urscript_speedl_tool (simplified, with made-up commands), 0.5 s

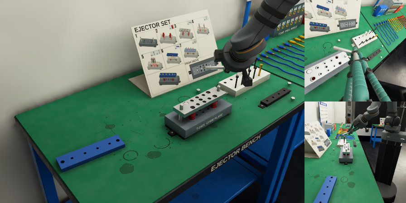R 276 519 991, 7 65 76, 48 -69 54, 14. Base. Camera 722, 0 56 83, 100 0 0

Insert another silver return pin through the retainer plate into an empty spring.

speedl(in_tool([0.012, -0.012, -0.011, -0.24, 0.08, -0.56]), a=5)
rq_move(239)
set_base([0.000, 0.000, 0.000])
